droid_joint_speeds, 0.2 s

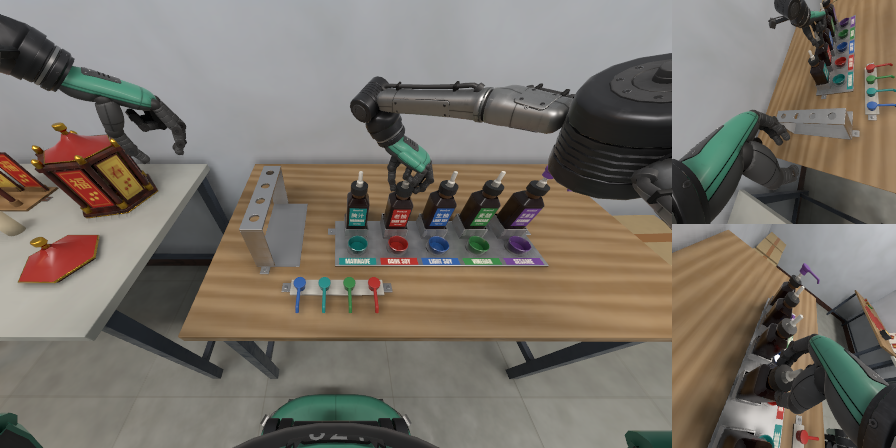R joints 106 14 -112 62 87 -109 143, 575 -171 177, 0 0 -100, -19 -98 0, 37, tips 7 21 124, 25 70 125, 9 75 126, -10 43 56, -22 42 51. L joints 121 73 -101 92 117 -71 -33, 507 324 308, -1 1 -100, -63 78 1, 40, tips 15 -19 124, 23 -75 125, 6 -75 125, -10 -40 66, -22 -39 60. Torso joints 267. Base. Head 0 41. Camera 127 0 520, 68 0 -73, 0 -100 0

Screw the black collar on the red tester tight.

[0.00, 0.00, 0.00, 0.01, 0.00, 0.00, 0.00, 0.52, 0.007, -0.036, -0.005, 0.001, 0.031, 0.000, 0.001, 0.026, -0.005, 0.002, -0.003, 0.012, 0.000, 0.000, 0.000, -0.25, -0.01, 0.02, 0.55, -0.06, 0.35, 0.12, 0.69, 0.000, -0.006, -0.001, 0.000, 0.006, 0.004, 0.000, 0.005, -0.001, 0.000, 0.000, -0.001, 0.005, 0.000, -0.001, 0.000, 0.000, 0.000, 0.00, 0.00, 0.00]
